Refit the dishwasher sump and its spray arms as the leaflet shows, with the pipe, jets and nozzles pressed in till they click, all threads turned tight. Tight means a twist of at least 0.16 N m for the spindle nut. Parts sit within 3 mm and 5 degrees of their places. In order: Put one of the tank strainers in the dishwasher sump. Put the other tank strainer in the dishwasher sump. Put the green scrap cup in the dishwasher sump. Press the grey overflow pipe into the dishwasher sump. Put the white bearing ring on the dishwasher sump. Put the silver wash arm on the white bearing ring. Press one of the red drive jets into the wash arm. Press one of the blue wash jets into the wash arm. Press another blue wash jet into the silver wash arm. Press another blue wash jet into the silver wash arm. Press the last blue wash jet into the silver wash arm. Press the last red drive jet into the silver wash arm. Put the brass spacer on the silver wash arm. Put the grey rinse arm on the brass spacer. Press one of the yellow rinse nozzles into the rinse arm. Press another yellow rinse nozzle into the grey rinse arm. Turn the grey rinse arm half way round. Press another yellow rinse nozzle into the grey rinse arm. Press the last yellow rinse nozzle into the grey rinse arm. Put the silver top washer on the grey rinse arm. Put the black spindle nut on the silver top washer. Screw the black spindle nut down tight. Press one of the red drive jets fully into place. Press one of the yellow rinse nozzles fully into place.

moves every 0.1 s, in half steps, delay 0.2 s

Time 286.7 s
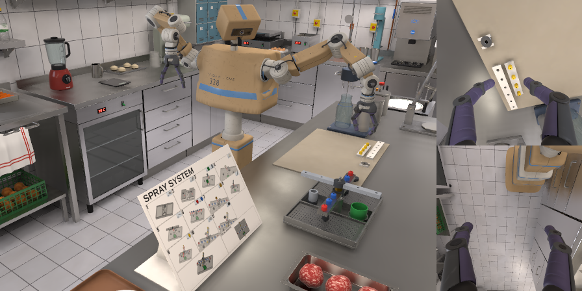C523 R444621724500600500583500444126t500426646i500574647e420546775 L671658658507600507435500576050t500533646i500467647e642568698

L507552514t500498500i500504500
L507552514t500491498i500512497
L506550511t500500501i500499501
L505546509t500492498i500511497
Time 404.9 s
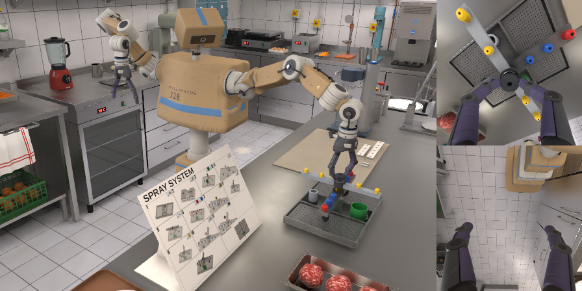C523 R398621657500600500583500444126t500426646i500574647e375546709 L609654541499600500595501531028t500523646i500479646e574573593

L500498504500608500500
L498498504500606500500
L498498504500608500500
L498498504500608500500
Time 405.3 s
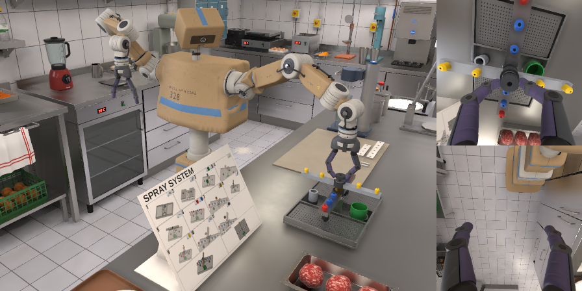C523 R398621657500600500583500444126t500426646i500574647e375546709 L609654541500600501589500454028t500523646i500479646e573571593

L499498502499608502500
L499498502497606501500
L499498502498606499500
L499498502500606500500
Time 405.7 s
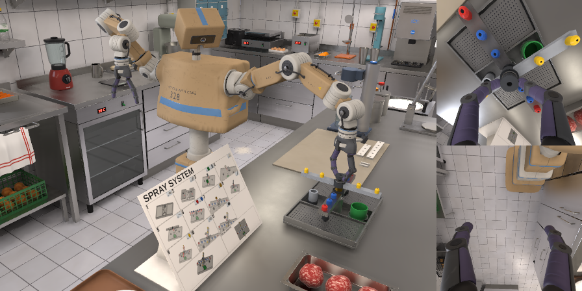C523 R398621657500600500583500444126t500426646i500574647e375546709 L609654541500600501530501405028t500523646i500479646e571570592

L499498502500608500500
L499498502499608502500
L498498504499606502500
L498498504499608502500e508526492
